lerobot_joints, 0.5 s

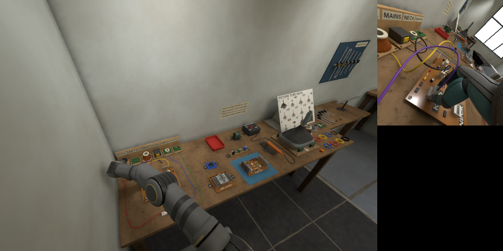R joints -19 79 25 42 120 -85 -35, 577 152 799, 17 -1 -99, -10 -100 0, 8, tips 10 25 104, 13 53 105, 6 38 52. Torso joints 556. Base. Camera 19 125 1544, 74 -31 -59, -39 -92 0
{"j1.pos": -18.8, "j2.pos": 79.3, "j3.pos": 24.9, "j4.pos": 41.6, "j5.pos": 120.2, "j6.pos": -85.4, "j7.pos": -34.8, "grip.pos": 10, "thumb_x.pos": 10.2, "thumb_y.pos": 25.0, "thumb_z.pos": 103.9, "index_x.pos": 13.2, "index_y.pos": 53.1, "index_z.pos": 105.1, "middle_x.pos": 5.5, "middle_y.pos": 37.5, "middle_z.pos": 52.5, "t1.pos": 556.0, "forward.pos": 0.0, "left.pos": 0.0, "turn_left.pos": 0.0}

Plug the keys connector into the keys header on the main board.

{"j1.pos": -17.9, "j2.pos": 75.8, "j3.pos": 24.0, "j4.pos": 50.6, "j5.pos": 118.6, "j6.pos": -80.2, "j7.pos": -28.0, "grip.pos": 0, "thumb_x.pos": 17.0, "thumb_y.pos": 61.6, "thumb_z.pos": 84.4, "index_x.pos": 20.1, "index_y.pos": 17.3, "index_z.pos": 83.4, "middle_x.pos": 5.5, "middle_y.pos": 37.5, "middle_z.pos": 52.4, "t1.pos": 555.6, "forward.pos": 0.1, "left.pos": 0.0, "turn_left.pos": 0.0}
